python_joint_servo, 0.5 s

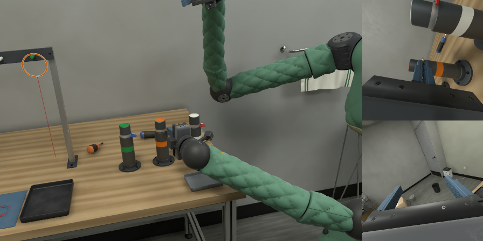R joints 66 30 -17 112 -104 67 16, 775 -135 566, 56 83 -7, 80 -56 -20, 110. L joints 47 7 -36 79 -76 54 -153, 892 -192 130, 5 -100 -1, 6 1 -100, 4. Torso joints 557. Camera 1218 856 609, -31 -88 -37, -93 35 -6
right.servo_j([1.156, 0.523, -0.301, 1.960, -1.815, 1.165, 0.285])
right.gripper.move(0.110)
left.servo_j([0.827, 0.119, -0.629, 1.386, -1.334, 0.944, -2.669])
left.gripper.move(0.004)
torso.move(0.557)

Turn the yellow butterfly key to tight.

left.servo_j([0.824, 0.117, -0.626, 1.388, -1.331, 0.943, -2.680])
left.gripper.move(0.026)
